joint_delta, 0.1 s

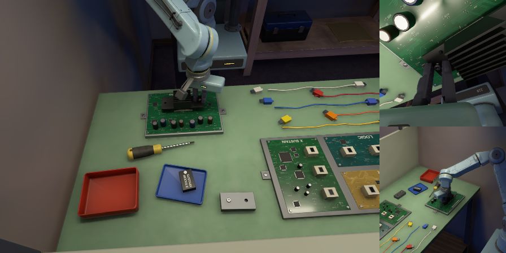R joints 49 48 68 108 -74 72 -136, 543 -44 51, 3 -2 -100, -36 -93 1, 15. Torso joints 464. Camera 1055 -79 570, -61 1 -79, 5 100 -3

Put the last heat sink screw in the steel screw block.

R438408383537556374723500 T501
